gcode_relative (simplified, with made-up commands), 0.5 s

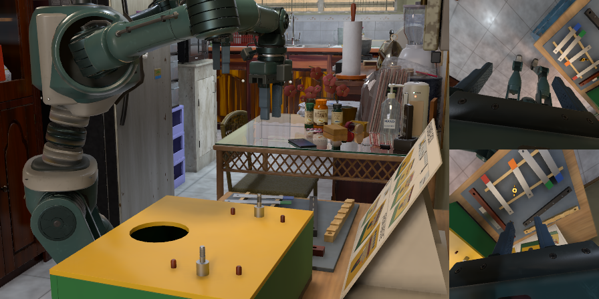R 437 -211 271, 0 0 -100, 77 64 -1, 37. L 395 133 349, 0 0 -100, 0 -100 0, 110. Base. Camera 36 -1523 498, 21 95 -22, 98 -22 -1

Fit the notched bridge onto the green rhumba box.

T1 G91 G1 X83.4 Y-27.3 Z-81.5 A0.1 B-0.2 C-43.4 S36.5
